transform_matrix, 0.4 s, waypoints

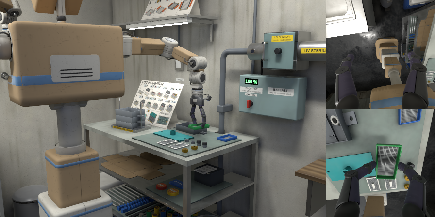R -99 -626 98, 0 0 -100, -99 13 0, 51, tips 0 -18 146, 0 49 146. L 431 124 398, 1 0 -100, -1 -100 0, 126, tips 0 75 146, 0 -74 147. Base. Camera -1263 429 458, 80 -58 -18, -59 -81 -1
right matrix: -0.131 -0.991 -0.001 -0.099 -0.991 0.131 -0.003 -0.626 0.003 0.001 -1.000 0.098; gripper: 0.051; thumb: 0.000 -0.018 0.146; index: 0.000 0.049 0.146
left matrix: 1.000 -0.011 0.005 0.431 -0.011 -1.000 -0.003 0.124 0.005 0.003 -1.000 0.398; gripper: 0.126; thumb: 0.000 0.075 0.146; index: 0.000 -0.074 0.147
base: 0.000 0.000 0.000

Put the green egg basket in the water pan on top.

right matrix: -0.471 -0.882 0.002 0.037 -0.882 0.471 0.008 -0.589 -0.008 0.002 -1.000 0.166; gripper: 0.036; thumb: 0.000 -0.008 0.142; index: 0.000 0.033 0.146
left matrix: 1.000 -0.010 0.005 0.431 -0.010 -1.000 -0.003 0.124 0.005 0.003 -1.000 0.398
